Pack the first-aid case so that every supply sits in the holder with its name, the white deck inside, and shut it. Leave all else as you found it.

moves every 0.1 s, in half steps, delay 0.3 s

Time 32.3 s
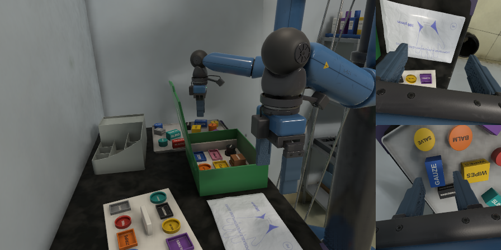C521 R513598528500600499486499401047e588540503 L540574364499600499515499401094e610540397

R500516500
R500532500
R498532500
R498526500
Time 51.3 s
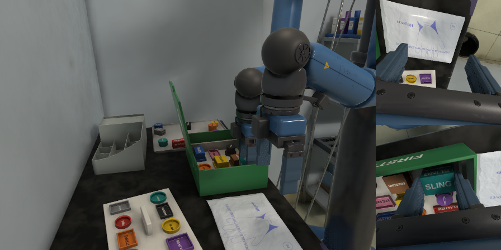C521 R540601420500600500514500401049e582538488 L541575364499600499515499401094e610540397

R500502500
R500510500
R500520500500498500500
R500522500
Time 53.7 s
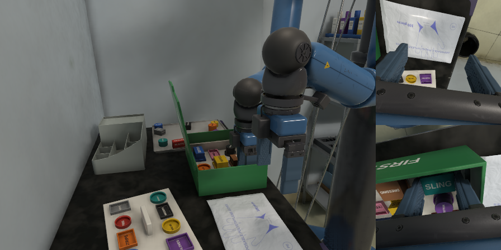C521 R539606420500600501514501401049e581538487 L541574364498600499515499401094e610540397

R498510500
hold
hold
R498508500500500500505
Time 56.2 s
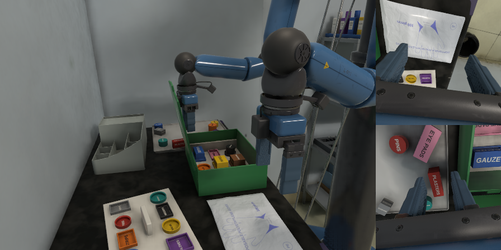C521 R498595480501600499526499403041e575539499 L540575364499600499515499401094e610540397

hold
hold
R502514500502500502500
R502528498
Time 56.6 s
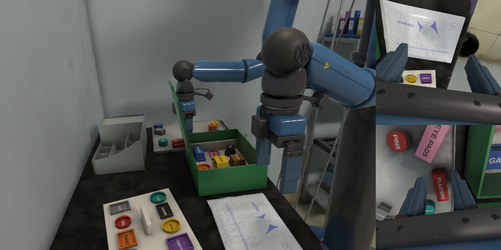C521 R498599481500600500526499403041e575539499 L541574364499600499515499401094e610540397

R504528498
R502522500
R500516500
R500512500
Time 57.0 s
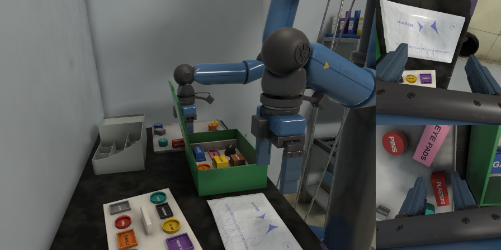C521 R498604480500600500526501403041e576539499 L541574364499600499515499401094e610540397

hold
hold
R500500500500502500480
hold
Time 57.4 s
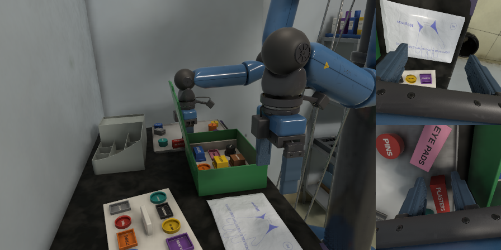C521 R498607480500600500526501403041e575539499 L540574364499600499515499401094e610540397

hold
hold
hold
hold
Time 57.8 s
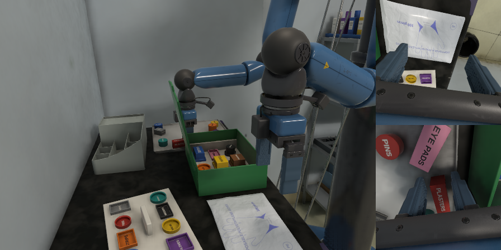C521 R498607480500600500525501403027e575539499 L541574364499600499515499401094e610540397

R500494500500498500500
R500468500500492500500
R502442502500486500500
R506426508500476500500
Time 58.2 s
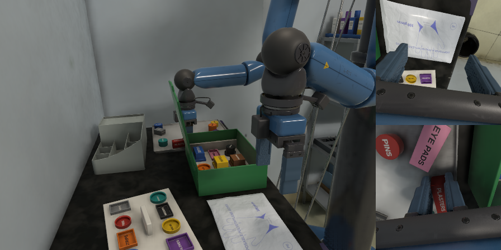C521 R498605480500600500527501404023e575539499 L541575364499600499515499401094e610540397

R513424515502466500500
R525436529502462500500
R538454536502462500500
R542478506502462500500
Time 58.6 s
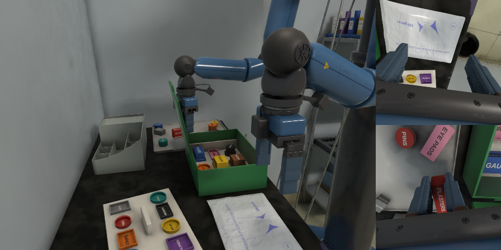C521 R500589483499600501547501411023e577539499 L541575364499600499515499401094e610540397

R539494466502462500500
R525500437502462500500
R513502421500464500500
R504500416500464500500
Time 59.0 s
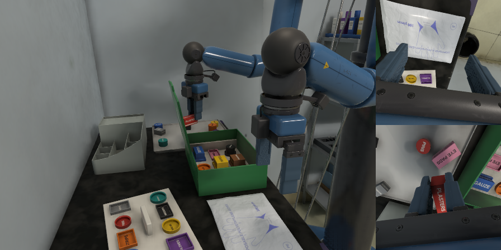C521 R508585483498600501568502426023e585540501 L541574364499600499515499401094e610540397

R502500416500462500500
R502500416500462500500
R502500416500462500500
R502500416498462500500
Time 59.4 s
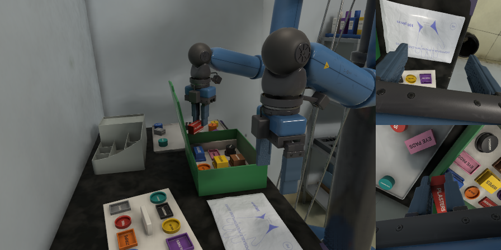C521 R510585462497600502588503452023e582540498 L540575364499600499515499401094e610540397

R502502416498464500500
R502504416500464500500
R502506418500462500500
R500510418498462502500
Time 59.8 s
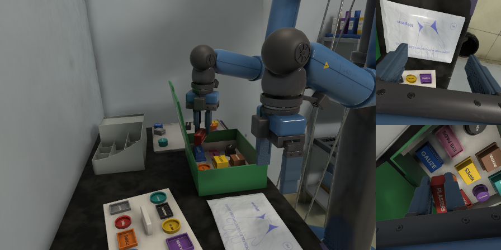C521 R511586446497600501597503476023e576538492 L541574364499600499515499401094e610540397

R501518422498466502500
R502538444500472500500
R501556468500480500500
R499558486498490500500
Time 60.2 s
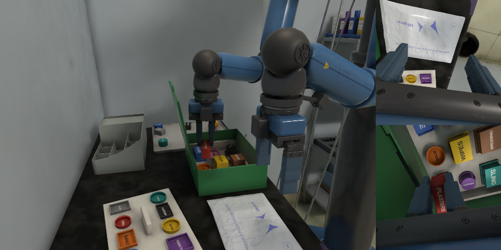C521 R511588428496600501600504504023e571536483 L541575364499600499515499401094e610540397

R500546498
R500526502
hold
hold
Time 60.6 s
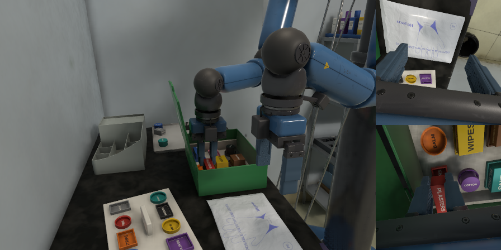C521 R512600423496600500599504514023e569535480 L540575364499600499515499401094e610540397

hold
R500508500
R500516500
R500518500500498500500
R500516500
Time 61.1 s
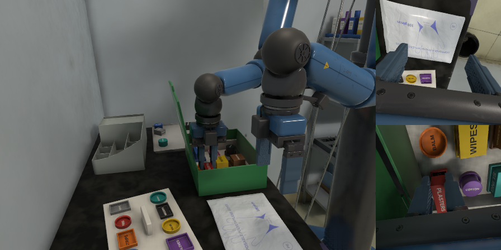C521 R512602423496600500599504514023e569535480 L541575364499600499515499401094e610540397

R502512500
R502508500
hold
hold
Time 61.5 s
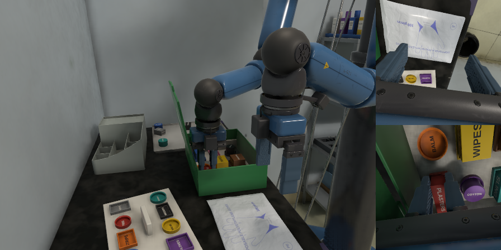C521 R512606423496600500599504515023e569535480 L540575364499600499515499401094e610540397

hold
R500500500500500500505
hold
hold
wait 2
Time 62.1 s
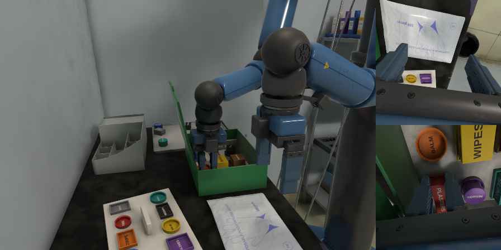C521 R512606423496600500599504515023e569535480 L541574364499600499515499401094e610540397

hold
R500484504500504500500
R500458510500508500500
R505438526500514500500
R508432552500518498500
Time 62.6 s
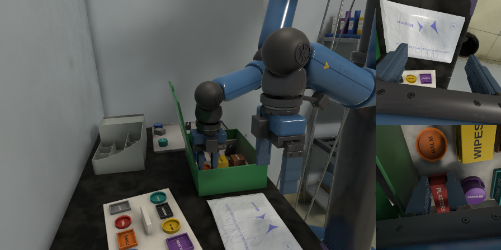C521 R512604424496600500599504513028e569535480 L540575364499600499515499401094e610540397

R511442576500518498525
R514458591500520498500
R516474599500520498500
R516486603502520498500
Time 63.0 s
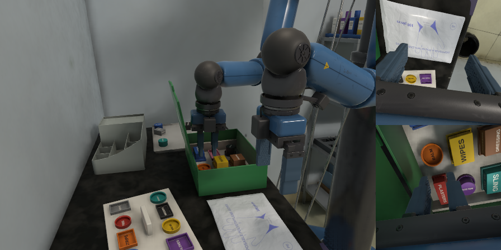C521 R513591434497600500600503502028e574537488 L541575364499600499515499401094e610540397

R517496605502520498500
R516500603500520500500
R516500603500520500500
R516500603502520498500
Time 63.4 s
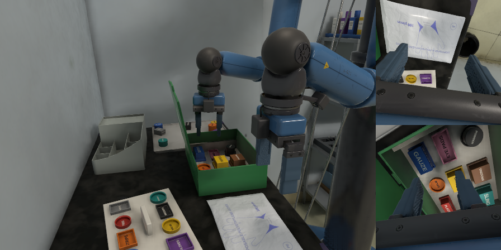C521 R516587456498600500599502486053e584540499 L541574364499600499515499401094e610540397

R516502603502520498500
R516502603502520500500
R516504603502520500500
R514508603500520498500
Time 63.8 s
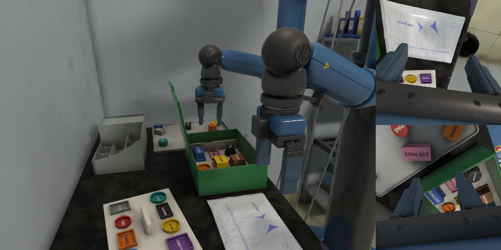C521 R519587479499600500596501471053e595540504 L541574364498600499515499401094e610540397

R514516601500520498500
R514528597502520500500
R511538580502518500500
R508544552502514500500
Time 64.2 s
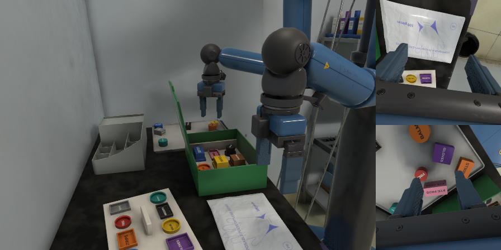C521 R523590505500600499589500455053e602539502 L541574364498600499515499401094e610540397

R505538526502508500500
R502518510
R500504502
hold
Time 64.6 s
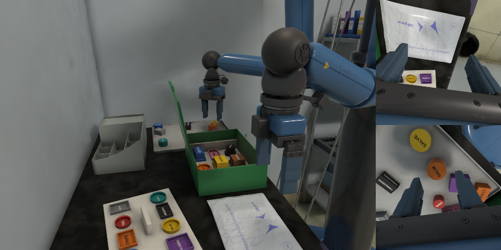C521 R524598514500600499585500447053e603539500 L541574364499600499515499401094e610540397

hold
R498516500
R498530500
R498530500
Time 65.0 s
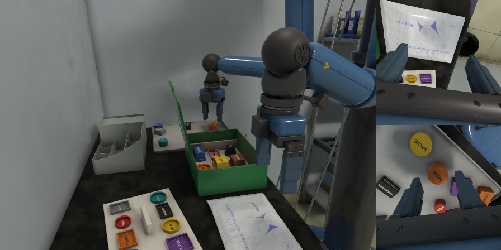C521 R524598515500600500585500447053e603539500 L541575364499600499515499401094e610540397

R500526500
R500520500
R500512500
R500504500
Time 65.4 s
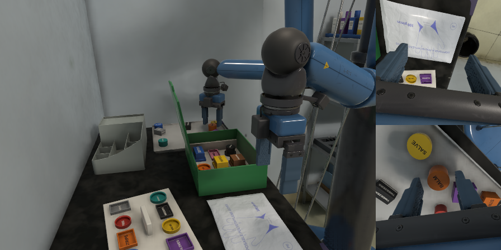C521 R524605515500600500585500447053e602539500 L540575364499600499515499401094e610540397

hold
R500500500500500500480
hold
hold
hold
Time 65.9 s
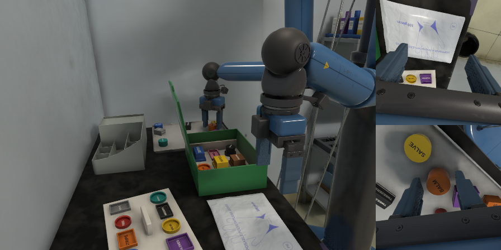C521 R524606515500600500585500447053e602539500 L541574364499600499515499401094e610540397

hold
hold
R500494500500502500500
R500472496500506500500
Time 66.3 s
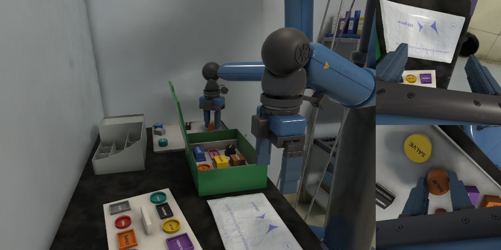C521 R524606515500600500585500447035e602539500 L541574364499600499515499401094e610540397

R499448488500510500500
R495432470500516500500
R490428448498520500500
R485440429498520500500
R482456415500520500500
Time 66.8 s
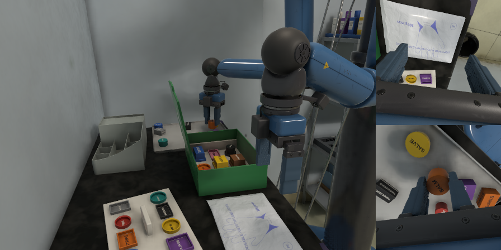C521 R524598513500600500581500442035e603539501 L540574364499600499515499401094e610540397

R482472407498520500500
R482486403498520500500
R480494401498520500500
R480498401498520500500
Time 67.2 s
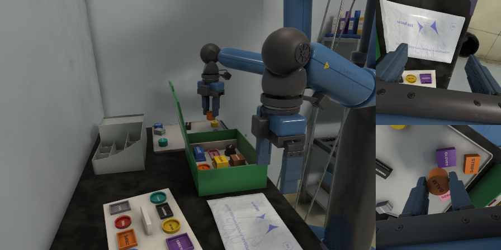C521 R520586493499600500570501429035e599540504 L541575364499600499515499401094e610540397

R480500401498520502500
R480502401498520502500
R480506401498520500500
R480510401498522500500
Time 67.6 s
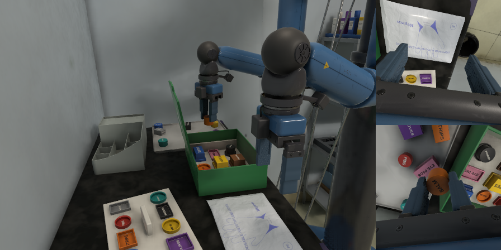C521 R517585474498600500560501420035e590540502 L541574364499600499515499401094e610540397

R480520403498522502500
R480530409498520502500
R485542425498518500500
R488552444498516500500
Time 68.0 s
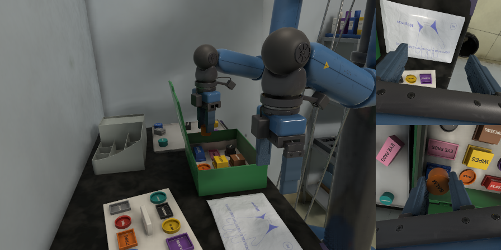C521 R512587450497600500544501410035e579539494 L541574364499600499515499401094e610540397

R493552466498512502500
R497542486498508502500
R498524496498506500500
hold
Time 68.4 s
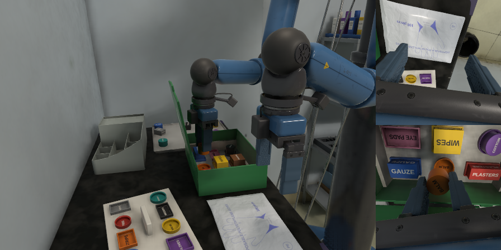C521 R510596437497600500534501406035e573537488 L540575364499600499515499401094e610540397

hold
hold
R502510502500498500500
R504520504
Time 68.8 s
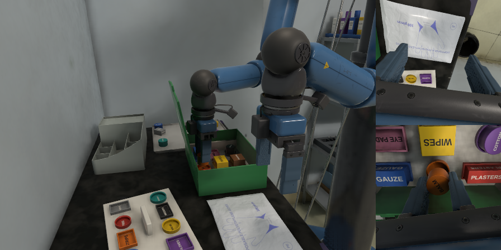C521 R509601436497600499530500405035e573537487 L541574364499600499515499401094e610540397

R504520504
R500516500
R500512500
R500508500
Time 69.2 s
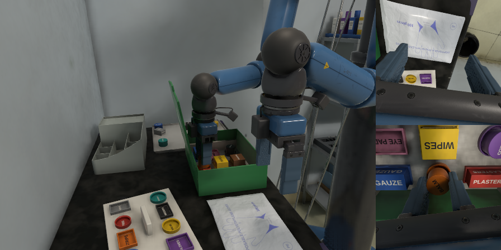C521 R510604436497600499531500405035e573537488 L541575364499600499515499401094e610540397

R500504500
hold
hold
R500500500502500500506
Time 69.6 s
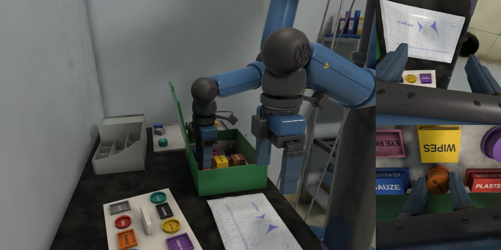C521 R510606436497600499531500405035e573537488 L541574364499600499515499401094e610540397

hold
hold
hold
hold
hold
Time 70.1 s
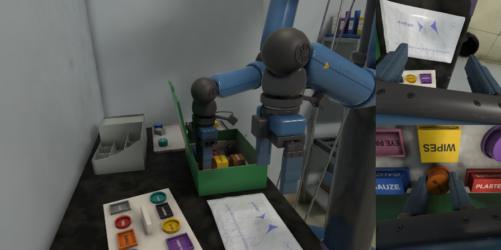C521 R510606436497600500531501405035e572537487 L541575364499600499515499401094e610540397

R502484502500502500500
R502458502500506500500
R501438514500516500500
R503430534500526500500
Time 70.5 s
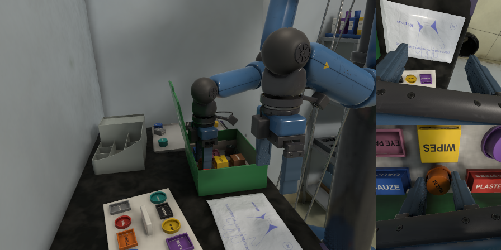C521 R510605437497600500531501405041e573537487 L540575364499600499515499401094e610540397

R506438558500532500500
R509456578500536498500
R510474588500536498503
R510488592500534498500
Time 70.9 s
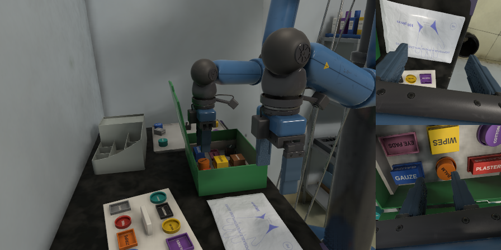C521 R511590446497600501510501400041e576538492 L541575364499600499515499401094e610540397

R510498596500536498500
R510502596500536498500
R510510590500534498500
R510524584502534500500
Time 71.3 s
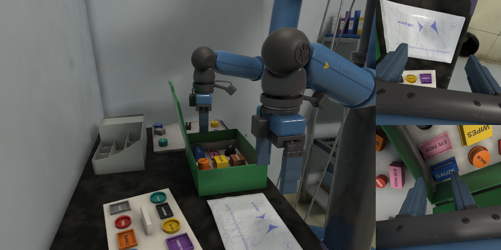C521 R513587467499600500482500402044e584540499 L541575364499600499515499401094e610540397

R509538564502528500500
R503550532500516500500
R500542508500506500500
R500518500
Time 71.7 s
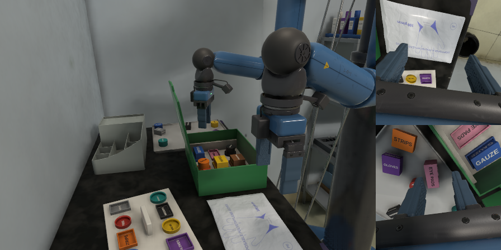C521 R514594483499600500461500408044e592540503 L541574364498600499515499401094e610540397

hold
R500500500
hold
R500508500
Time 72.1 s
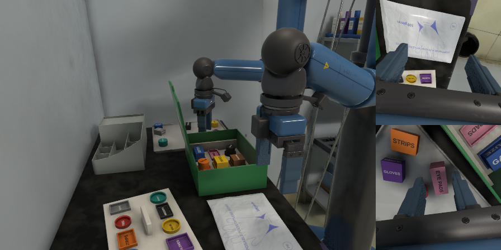C521 R514598483499600500459500409044e592540503 L540575364499600499515499401094e610540397

R500524500500502500500
R500532500
R498530500500502500500
R498524500
R500516500
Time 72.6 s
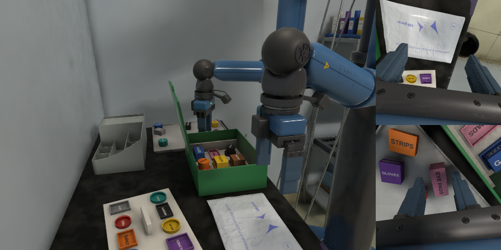C521 R514602483500600500459500409044e592540503 L541574364499600499515499401094e610540397

R500508500
hold
hold
R500500500500500500480
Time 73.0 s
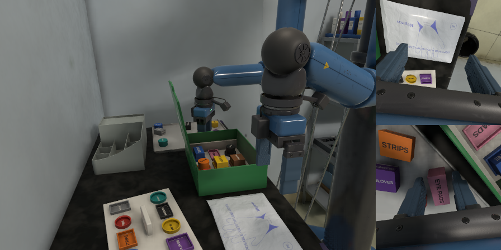C521 R514606483500600500458500409044e591540503 L541574364499600499515499401094e610540397

hold
hold
R500498500
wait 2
R500496500
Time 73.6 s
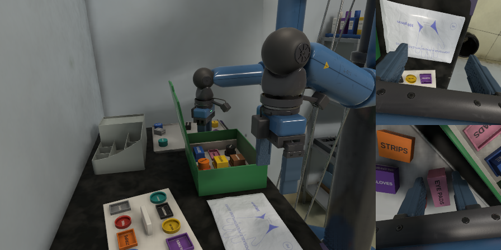C521 R514607483500600500458500409034e591540503 L541575364499600499515499401094e610540397

R500474500500506500500
R502450498500516500500
R502442496500526500500
R504442492500534500500
